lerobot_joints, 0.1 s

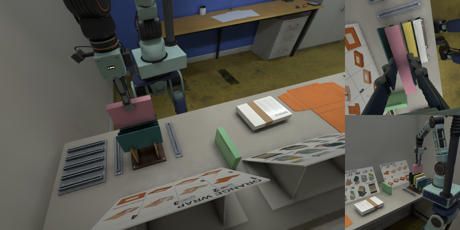R joints 4 15 -24 107 7 60 63, 424 -188 304, 0 0 -100, -100 7 0, 24. Torso joints 415. Base. Camera 842 -151 638, -66 17 -73, 34 94 -8
{"j1.pos": 4.5, "j2.pos": 14.6, "j3.pos": -24.2, "j4.pos": 106.9, "j5.pos": 6.6, "j6.pos": 60.1, "j7.pos": 63.0, "grip.pos": 18, "t1.pos": 414.9, "forward.pos": 0.0, "left.pos": 0.0, "turn_left.pos": 0.0}

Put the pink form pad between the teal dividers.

{"j1.pos": 4.9, "j2.pos": 15.0, "j3.pos": -24.2, "j4.pos": 106.9, "j5.pos": 7.3, "j6.pos": 59.9, "j7.pos": 62.7, "grip.pos": 12, "t1.pos": 415.0, "forward.pos": -0.2, "left.pos": 0.0, "turn_left.pos": 0.0}
